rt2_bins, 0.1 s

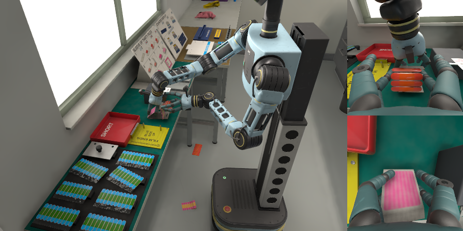R 570 -76 834, 26 -20 -95, -4 -98 19, 40, tips 19 -28 131, 19 28 131, -19 28 131, -19 -28 131. L 490 -44 901, 99 -7 -14, -8 -100 -2, 112, tips 19 66 131, 19 -66 131, -19 -29 131, -19 37 132. Base. Camera 335 1083 1675, 9 -79 -60, -100 -8 -3

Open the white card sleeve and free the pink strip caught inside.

0 128 128 128 128 128 128 160 128 128 128 128 128 128 128 128 128 128 128 128 128 128 128 128 128 128 0 128 128 128 128 128 128 128 128 128 128 128 128 128 128 128
